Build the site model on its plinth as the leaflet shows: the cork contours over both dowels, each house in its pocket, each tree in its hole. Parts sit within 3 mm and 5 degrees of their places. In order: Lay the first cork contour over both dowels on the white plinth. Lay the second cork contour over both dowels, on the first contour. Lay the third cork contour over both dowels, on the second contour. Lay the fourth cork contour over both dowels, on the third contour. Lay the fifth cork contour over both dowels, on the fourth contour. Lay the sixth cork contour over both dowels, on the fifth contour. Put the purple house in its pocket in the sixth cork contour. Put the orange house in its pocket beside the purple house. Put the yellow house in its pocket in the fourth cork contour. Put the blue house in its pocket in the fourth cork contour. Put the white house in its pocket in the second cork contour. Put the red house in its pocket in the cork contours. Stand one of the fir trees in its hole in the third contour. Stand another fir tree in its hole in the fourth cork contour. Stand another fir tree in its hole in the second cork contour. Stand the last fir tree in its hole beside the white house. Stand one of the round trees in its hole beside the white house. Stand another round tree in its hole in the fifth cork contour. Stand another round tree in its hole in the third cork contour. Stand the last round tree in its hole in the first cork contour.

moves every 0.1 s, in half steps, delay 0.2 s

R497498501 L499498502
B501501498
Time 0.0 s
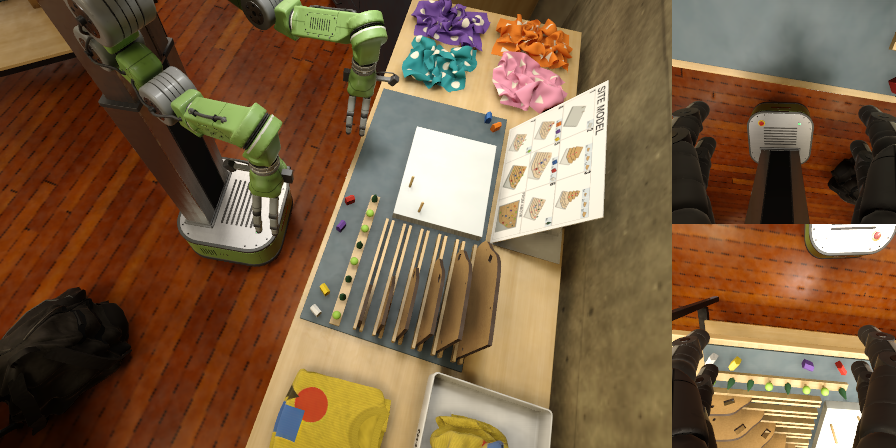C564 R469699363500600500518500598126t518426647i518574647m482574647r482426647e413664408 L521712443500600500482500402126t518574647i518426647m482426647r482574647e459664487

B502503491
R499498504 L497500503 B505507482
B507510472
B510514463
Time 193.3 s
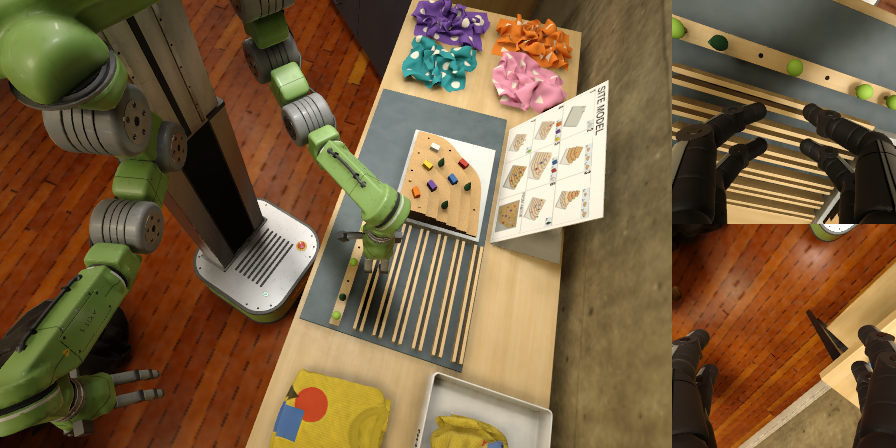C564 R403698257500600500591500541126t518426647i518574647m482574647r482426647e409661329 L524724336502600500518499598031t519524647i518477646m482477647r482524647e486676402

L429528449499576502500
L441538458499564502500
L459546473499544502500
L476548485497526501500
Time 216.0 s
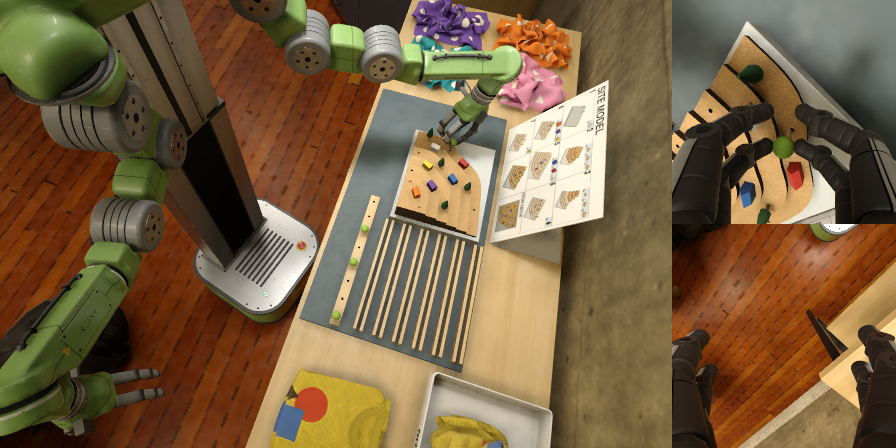C564 R403698257500600500591500541126t518426647i518574647m482574647r482426647e409661329 L589732436474596489589529536018t519517647i518483647m482483647r482517646e529663441

L498504499
L499504497
L499506497
L499504497r500496499
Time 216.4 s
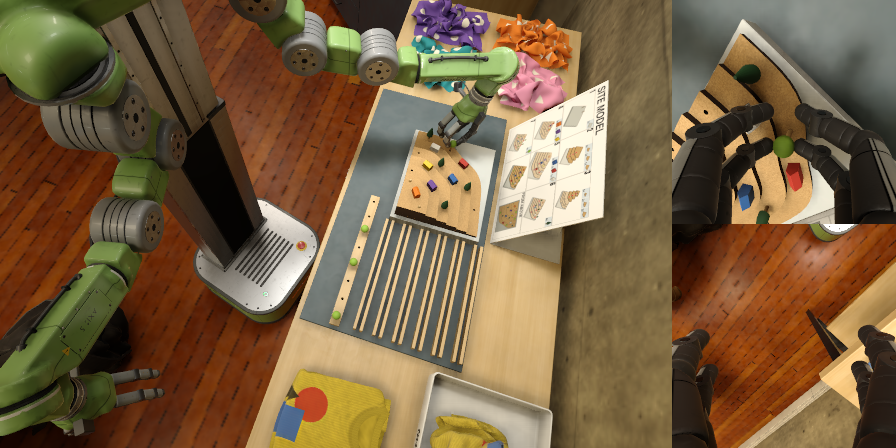C564 R403698257500600500591500541126t518426647i518574647m482574647r482426647e409661329 L589733436476596489590526536018t519517647i518483647m482483647r482517647e527665441

hold
hold
hold
L497502501498500499500
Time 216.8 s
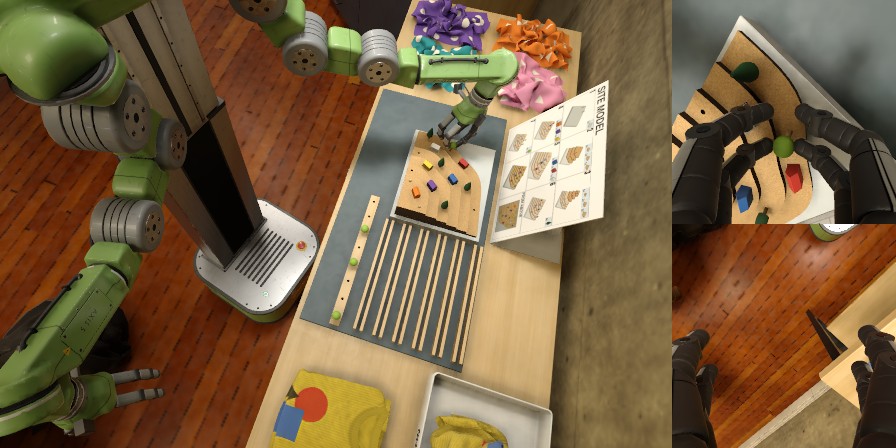C564 R403698257500600500591500541126t518426647i518574647m482574647r482426647e409661329 L589734435476596489590526536018t519517647i518483647m482483647r482517647e527665440

L499506502
L499506502498500499500
L497504501
hold
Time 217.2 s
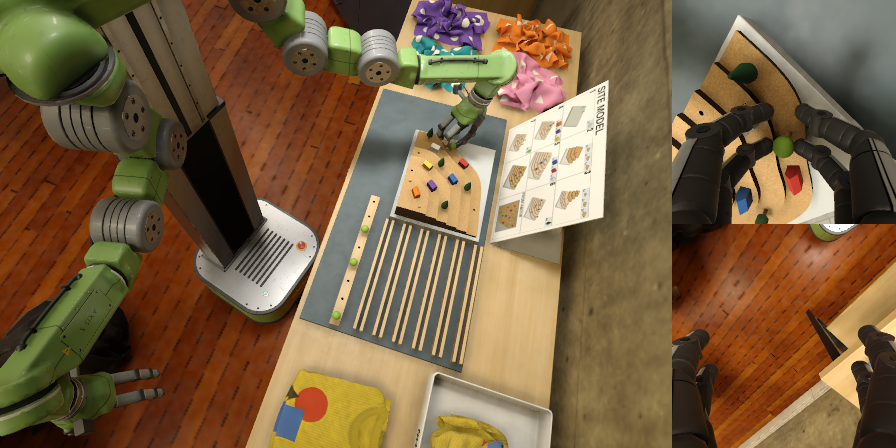C564 R403698257500600500591500541126t518426647i518574647m482574647r482426647e409661329 L589735435476596488590526535018t519517647i518483647m482483647r482517647e527665441

L497500501
hold
hold
hold
